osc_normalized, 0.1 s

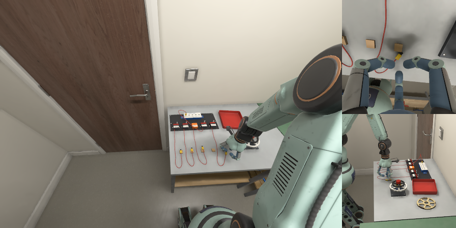R 322 -155 39, 0 0 -100, -38 -93 0, 21, tips 0 -18 133, 16 9 133, -16 9 132. Base. Camera 51 205 688, 67 -4 -74, -6 -100 0

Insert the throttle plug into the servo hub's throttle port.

[0.000, 0.000, -0.025, 0.000, 0.000, 0.000, 0.71, 0.000, 0.000, 0.000, 0.000, 0.000, 0.000, 0.000, 0.000, 0.000, 0.000, 0.000, 0.000]
